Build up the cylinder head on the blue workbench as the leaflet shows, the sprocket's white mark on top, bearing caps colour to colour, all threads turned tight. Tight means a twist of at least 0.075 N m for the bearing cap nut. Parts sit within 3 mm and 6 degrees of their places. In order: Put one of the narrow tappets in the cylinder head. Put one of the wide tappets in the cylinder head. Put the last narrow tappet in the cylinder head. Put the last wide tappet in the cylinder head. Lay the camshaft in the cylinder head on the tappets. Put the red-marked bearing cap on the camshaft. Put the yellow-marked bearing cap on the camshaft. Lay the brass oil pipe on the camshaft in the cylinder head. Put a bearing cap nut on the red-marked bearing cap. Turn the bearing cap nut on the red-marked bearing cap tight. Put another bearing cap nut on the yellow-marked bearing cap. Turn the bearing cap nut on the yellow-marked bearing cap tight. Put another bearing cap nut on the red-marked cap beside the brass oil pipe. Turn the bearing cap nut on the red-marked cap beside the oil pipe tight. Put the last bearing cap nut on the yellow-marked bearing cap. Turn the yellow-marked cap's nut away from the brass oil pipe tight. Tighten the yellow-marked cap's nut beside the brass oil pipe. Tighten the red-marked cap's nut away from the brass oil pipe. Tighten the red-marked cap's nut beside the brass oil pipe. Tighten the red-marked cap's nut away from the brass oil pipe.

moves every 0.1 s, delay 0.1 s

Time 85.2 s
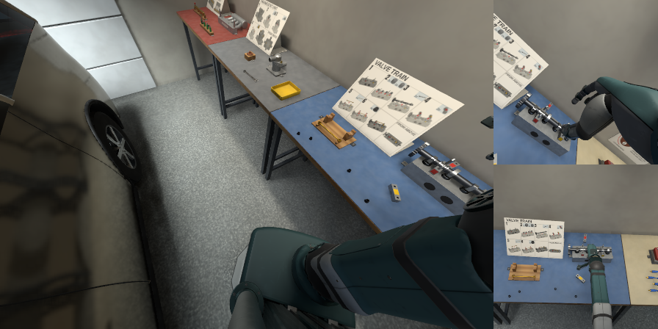C558 R667585317530594516583466544030t513516624i521578625m506545562e552530251

B500500415
B500500416
B500500419
B500500422
B500500425
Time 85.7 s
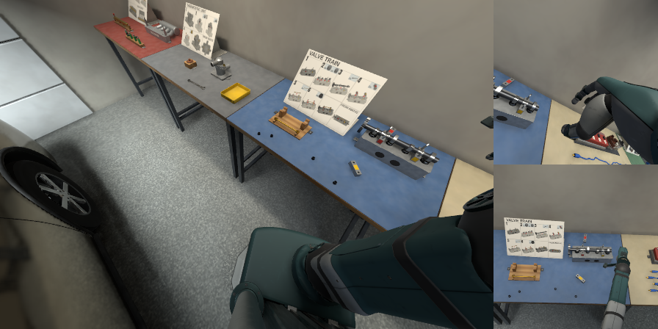C558 R667585317530594516583466544030t513516624i521578625m506545562e552530251

B500500429
B500500433
B500500439
R500500500 B500500444
B500500450
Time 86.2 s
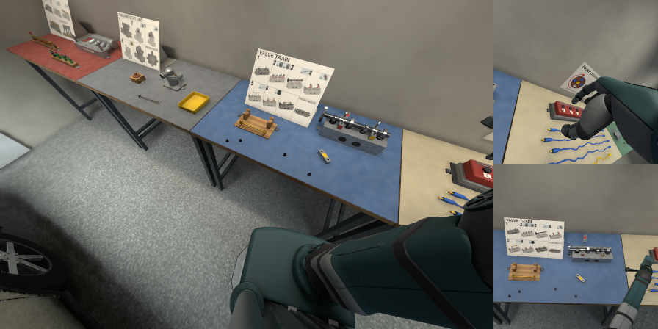C558 R667585317530594516583466544030t513516624i521578625m506545562e552530251

B500500455
R500499500 B500500462
B500500469
R500500501 B500500476
B500500482
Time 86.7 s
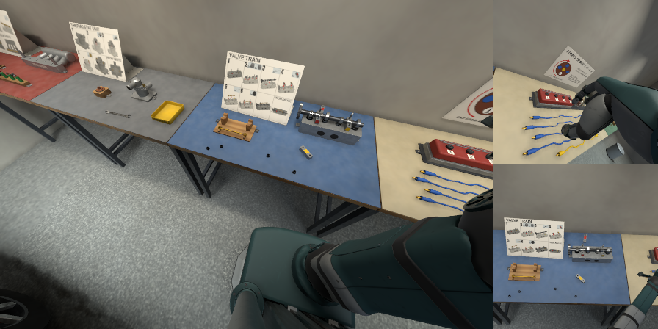C558 R667585317530594516583466544030t513516624i521578625m506545562e552530251

R499500501 B500500489
B502500496
B512500500
B528500501
B542500500
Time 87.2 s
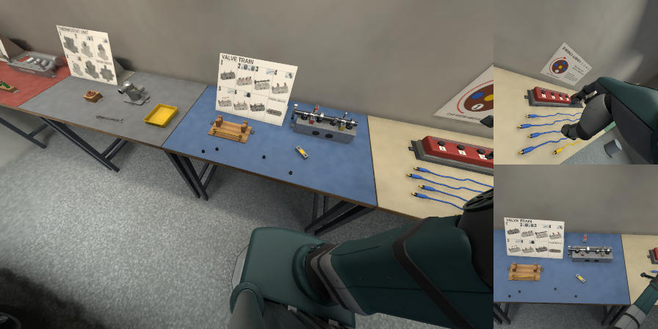C558 R667585318530594517583465544030t513516624i521578625m506545562e553530251

B546500500
B541500500
R500499497500500500500 B528500500
hold
hold
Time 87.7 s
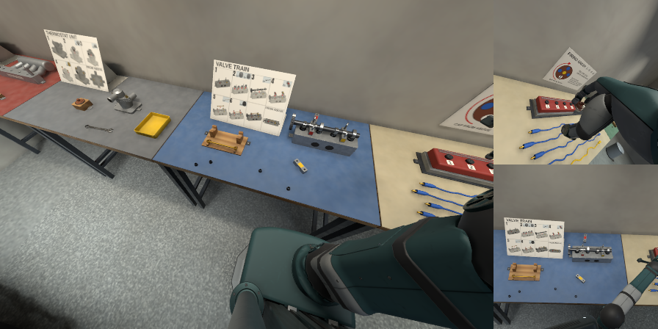C558 R667586317530594516583466545030t513516624i521578625m506545562e552530250

hold
hold
hold
hold
hold
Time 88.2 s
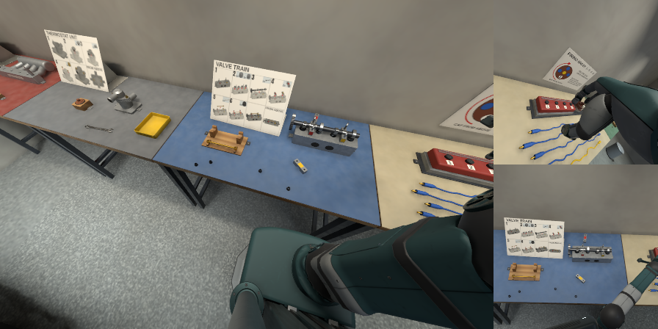C558 R667585317530594516583466545030t513516624i521578625m506545562e553530251

hold
hold
Rt500498501i501502501m500499502
Rt500491502i500507502m500497516
Rt502485501i500518501m498511545
Rt502478499i500520499m498542557
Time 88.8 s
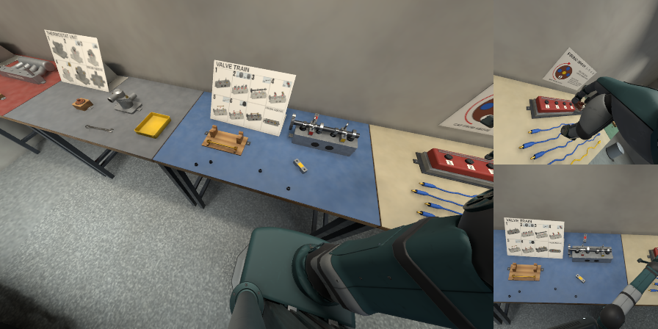C558 R667585317530594516583466545034t513513625i521581626m506543567e553530251

Rt502483498i500519497m498558542
Rt501488498m500550518
Rt501493499m500526503
Rt500496499m500511500
hold
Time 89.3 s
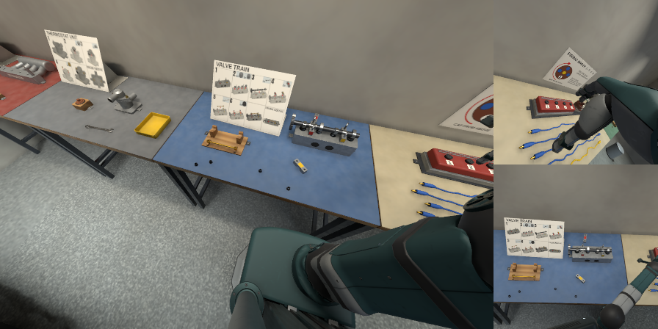C558 R667585317530594516583466545096t515490623i521605624m504602626e553530251

R497500505500499500500t500501501i500499501m500500499
R492501515500496501500
R486502526499494501500m500499500
R480504535499492501500
R476507542500490501500
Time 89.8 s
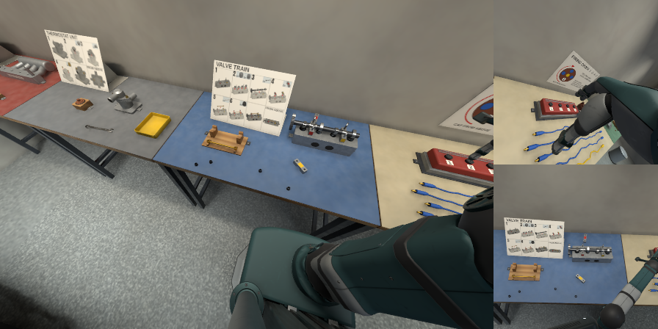C558 R664586323529594517581467549096t515489623i521603625m504604625e553530252

R474510546501490500500
R473513547501489500500
R473515548501489501500
R473516548501490501500
R473519547502490501500
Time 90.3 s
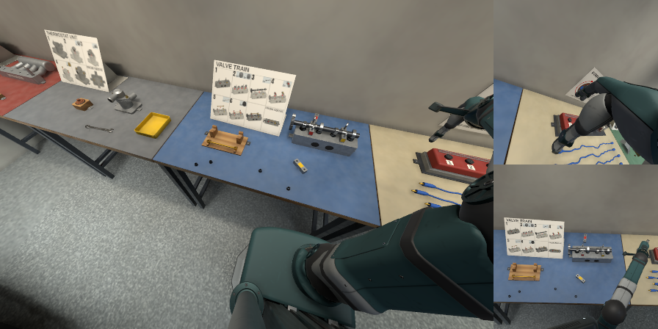C558 R651591345524594522571467563096t515490623i521603625m504604625e557530256

R473521546502491500500
R473522546502491500500
R473523546502491501500
R473524545502492501500
R474525544502492501500
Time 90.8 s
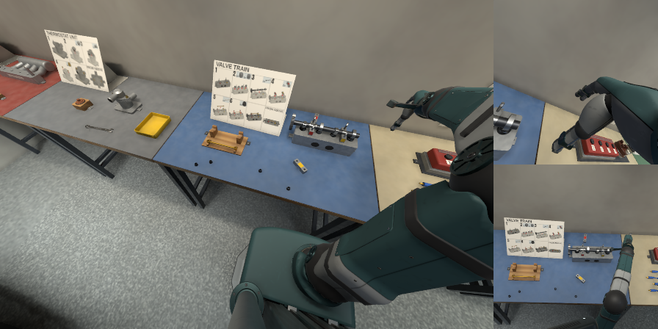C558 R638602369520594528560466573096t515490624i521603625m504604625e562532266

R474526544502492501500
R474527544502493501500
R474528543502493501500
R475528542502493500500
R476529541502494500500
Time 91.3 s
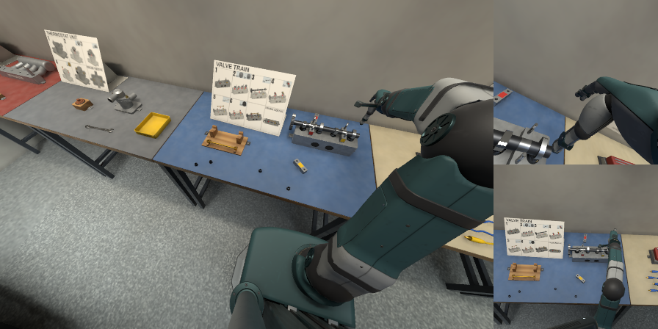C558 R625616391514594532550465579096t515490624i521603625m504604625e567538281

R476530541502494501500
R476531540502494501500
R477532540502495500500
R477533539502495500500
R478534538500495501500
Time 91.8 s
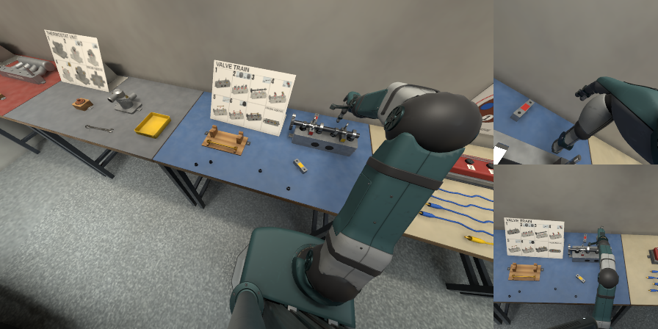C558 R613631413510593535541464584096t515490624i521603625m504604625e570548298

R479533537495496503500
R482530533491496504500
R487526527487497505500
R489522522486498505500
R491521519488498504500
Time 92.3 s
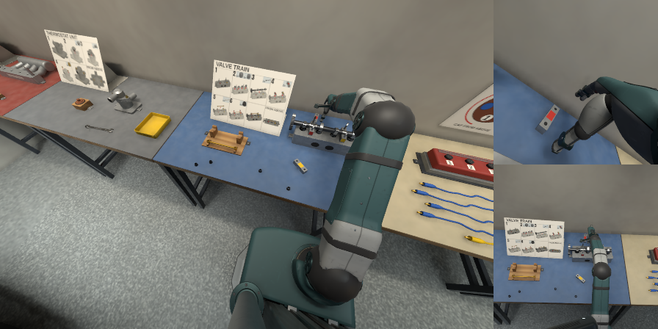C558 R603648430502597524536477590096t515490624i521603625m504604625e571564315

R493520515491498503500
R495519509
R498514504
R499506501500500500500
hold
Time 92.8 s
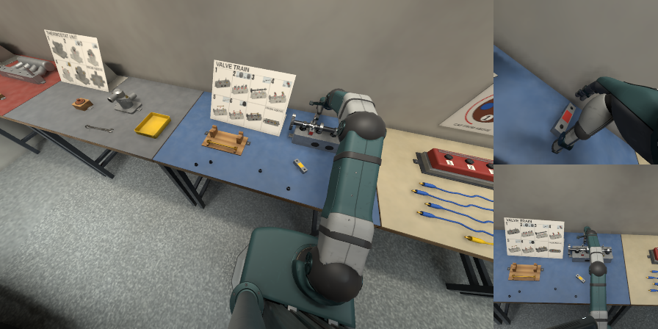C558 R600658436497599511535491593096t515490624i521603625m504604625e571577323

R500500500
hold
hold
R501505500
R502510500
R502514500
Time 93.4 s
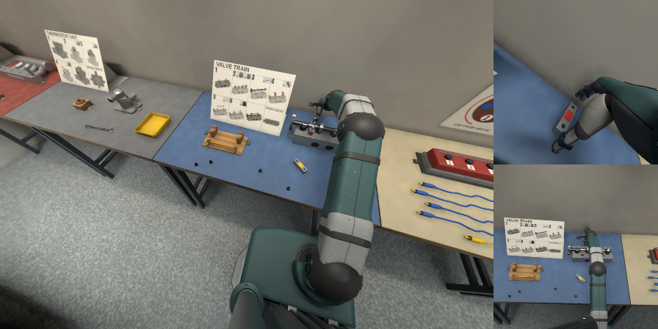C558 R600660436497599510535491593096t515490624i521603625m504604625e571578323

R501514499
R500512499
R500508500
R500504500
hold
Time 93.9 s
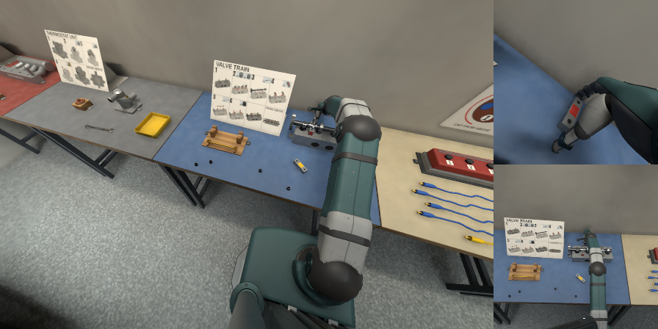C558 R600665436497599510535491593096t515490624i521603625m504604625e572581325

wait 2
Rt500508501i500497500m500495500
Ri500497500
Ri500501500m500495500
Rt500505500i500506498m500495500
Rt500504500m500495500
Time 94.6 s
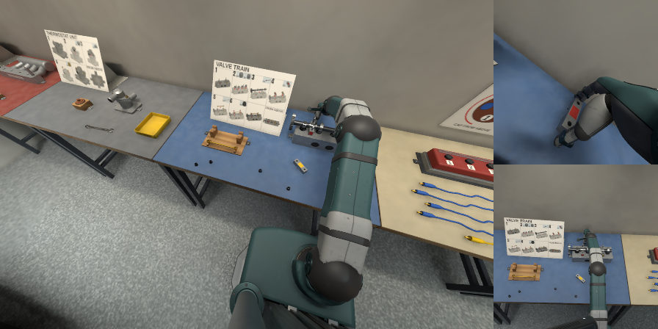C558 R600666436497599510535491593086t515497625i521597627m504599625e572581325

Rt500504500m500495500
Rt500504500m500495500
Rt500504500m500495500
Rt500504500m500495500
Rt499500500m499500500
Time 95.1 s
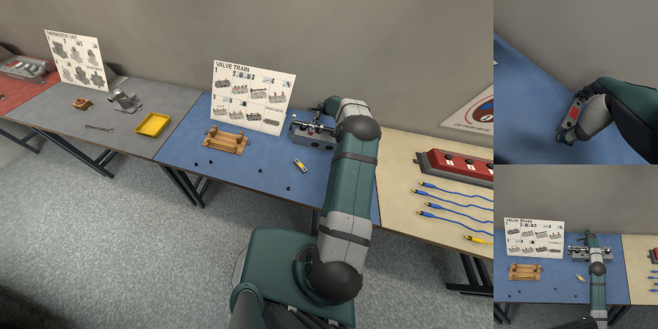C558 R600666436497599510535491593078t516503624i521600626m504592625e572581325

Rt500506500i500499500m500498500
R500500500t500512500i500495501m500496500
Rt501517500i500494502m500494500
Rt500515500
Rt500515500i500496501m500492500
Rm501491499
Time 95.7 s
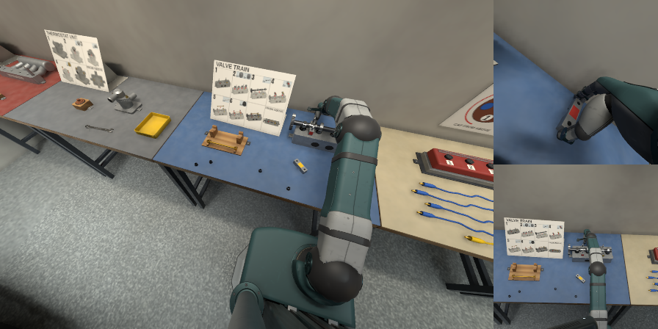C558 R600666436497599510535491593072t516507625i520596627m504593626e572581325

Ri500495501
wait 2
R500489500501500500500
R499477499503500499500
R499467497508500497500
R498465495513499495500
